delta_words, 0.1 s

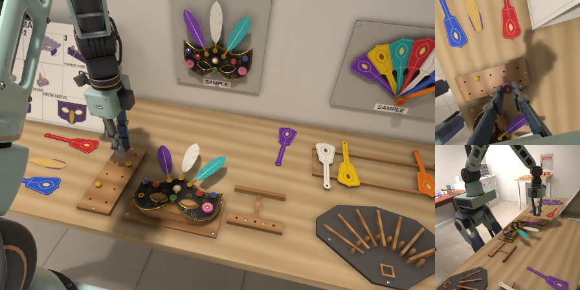R -228 534 579, 0 100 0, 22 0 97, 22. Camera 615, 2 67 74, 100 -3 0

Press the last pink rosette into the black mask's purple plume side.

R right 22 up 13 near 43 tipnear 1 close 22
